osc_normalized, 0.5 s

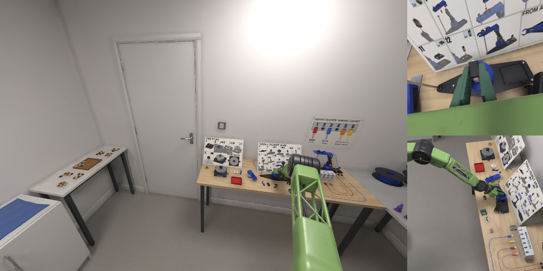R 1263 -268 77, 82 0 -58, 0 -100 0, 17. Base. Camera 31 211 970, 89 16 -42, 18 -98 0

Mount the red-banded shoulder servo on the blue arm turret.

[0.003, 0.001, -0.043, 0.000, 0.000, 0.000, 1.00, 0.000, 0.000, 0.000]
